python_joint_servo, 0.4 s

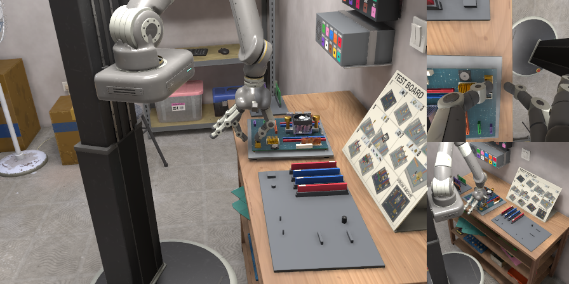R joints -68 48 -42 138 70 37 112, 341 146 67, -6 -2 -100, -96 -27 7, 21, tips 0 -22 173, 30 123 159, 0 22 178, -30 122 159. Torso joints 879. Base. Camera 713 -1104 717, -33 83 -46, 94 34 -7
arm.servo_j([-1.193, 0.837, -0.741, 2.417, 1.223, 0.649, 1.951])
arm.gripper.move(0.021)
arm.move_thumb(0.000, -0.022, 0.173)
arm.move_index(0.030, 0.123, 0.159)
arm.move_middle(0.000, 0.022, 0.178)
arm.move_ring(-0.030, 0.122, 0.159)
torso.move(0.879)
base.move(0.000, 0.000, 0.000)

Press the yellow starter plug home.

arm.servo_j([-1.158, 0.898, -0.690, 2.392, 1.282, 0.646, 1.912])
arm.gripper.move(0.026)
arm.move_thumb(0.000, -0.027, 0.178)
arm.move_index(0.030, 0.126, 0.156)
arm.move_ring(-0.030, 0.125, 0.156)
torso.move(0.876)
